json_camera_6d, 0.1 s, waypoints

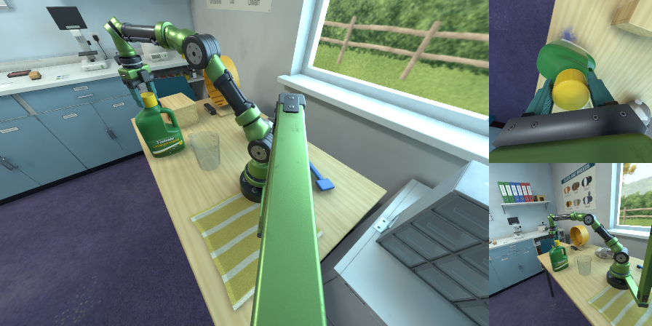R -393 -254 661, -1 71 71, 40 -64 65, 60. Camera 549, 0 -71 -71
{"arm": {"position": [-0.393, -0.254, 0.661], "rotation": [-0.916, -0.289, 0.279, 0.401, -0.644, 0.651], "gripper": 0.060}}

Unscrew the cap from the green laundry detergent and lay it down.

{"arm": {"position": [-0.392, -0.245, 0.673], "rotation": [-0.997, 0.058, -0.058, -0.082, -0.702, 0.708], "gripper": 0.050}}
